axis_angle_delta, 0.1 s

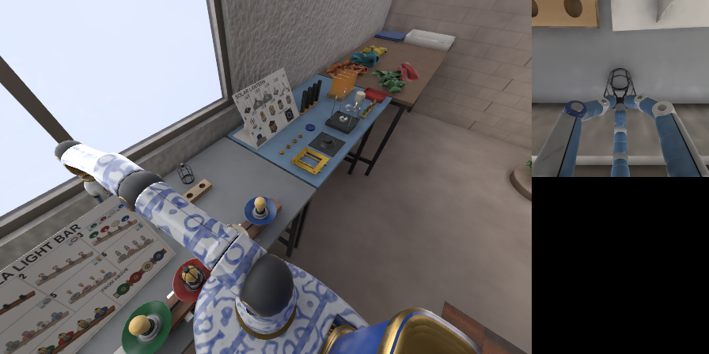R 725 83 931, 6 0 -100, 50 86 3, 15, tips 0 -16 146, 13 8 146, -13 8 147. Base. Camera -12 90 1602, 40 -51 -76, -78 -62 0

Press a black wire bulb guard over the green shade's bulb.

gripper: 0.0; thumb: 0.0 1.4 -0.6; index: -1.5 -0.8 -0.8; middle: 1.5 -0.9 -0.9
base: 0.0 0.0 0.0
